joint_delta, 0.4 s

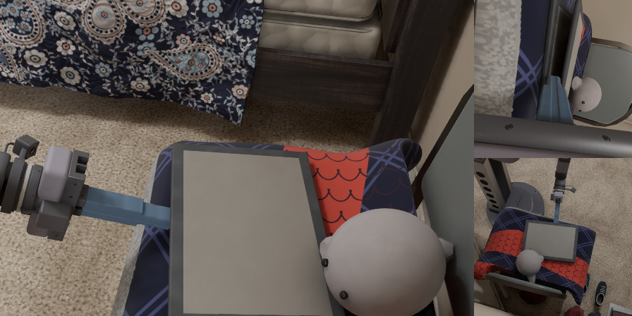R joints -1 83 102 -103 69 95, 421 -240 575, 20 -91 -38, 8 -37 93, 0. Torso joints 667. Camera -19 -375 1146, 71 6 -70, 13 -99 5

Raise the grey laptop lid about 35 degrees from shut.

R502533466504548497513
